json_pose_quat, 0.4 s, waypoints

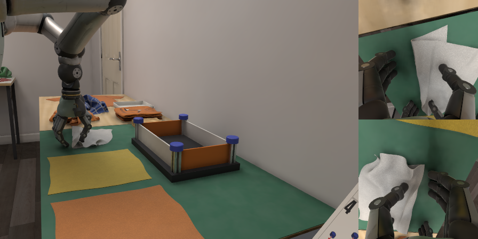R 310 145 20, -1 0 -100, -98 -19 1, 40, tips 0 -29 144, 23 28 146, 0 28 147, -23 28 146. L 326 293 20, -1 0 -100, 96 -27 -1, 88, tips 0 52 145, 23 -53 147, 0 -53 147, -23 -53 147. Base. Camera 223 -854 330, 43 87 -23, 90 -44 4
{"right": {"position": [0.310, 0.145, 0.020], "rotation": [0.003, 0.772, -0.636, -0.004], "gripper": 0.040, "thumb": [0.000, -0.029, 0.144], "index": [0.023, 0.028, 0.146], "middle": [0.000, 0.028, 0.147], "ring": [-0.023, 0.028, 0.146]}, "left": {"position": [0.326, 0.293, 0.020], "rotation": [0.004, -0.797, -0.605, 0.005], "gripper": 0.088, "thumb": [0.000, 0.052, 0.145], "index": [0.023, -0.053, 0.147], "middle": [0.000, -0.053, 0.147], "ring": [-0.023, -0.053, 0.147]}, "base": [0.000, 0.000, 0.000]}

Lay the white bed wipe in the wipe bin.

{"right": {"thumb": [0.000, -0.030, 0.144], "index": [0.023, 0.027, 0.147]}, "left": {"position": [0.320, 0.294, 0.019], "rotation": [0.009, -0.782, -0.623, 0.008], "gripper": 0.079, "thumb": [0.000, 0.047, 0.146], "index": [0.023, -0.046, 0.147], "middle": [0.000, -0.046, 0.147], "ring": [-0.023, -0.047, 0.146]}}
